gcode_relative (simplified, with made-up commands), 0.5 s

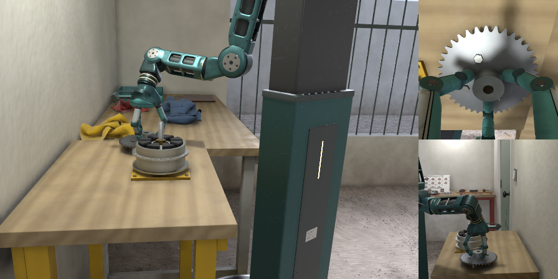R 318 239 50, 0 -1 -100, 51 -86 1, 51, tips 0 -34 153, 29 17 153, -29 17 152. Base. Camera -690 750 346, 77 -58 -27, -60 -80 3

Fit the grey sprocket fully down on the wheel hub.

G91 G1 X0.0 Y0.0 Z0.0 A0.0 B0.0 C0.0 S25.5
M100 (thumb) 0.0 18.7 -6.0
M100 (index) -23.0 -13.5 -10.4
M100 (middle) 20.0 -11.9 -8.9
